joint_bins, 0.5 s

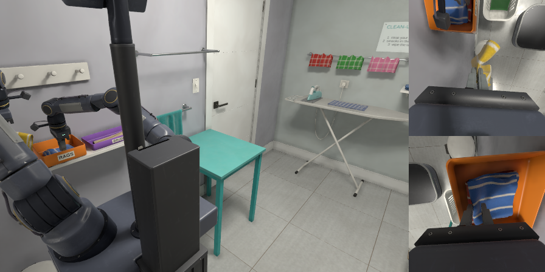R joints -16 71 23 40 -44 76 -55, 656 19 280, 13 0 -99, 99 1 13, 20. L joints -3 27 12 75 -29 72 -71, 560 202 441, 20 0 -98, -98 1 -20, 3. Torso joints 591. Base. Camera -529 267 796, 63 -66 -40, -72 -69 1

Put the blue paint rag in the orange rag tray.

125 121 129 125 131 137 126 46 128 128 128 128 128 128 128 8 128 128 128 128
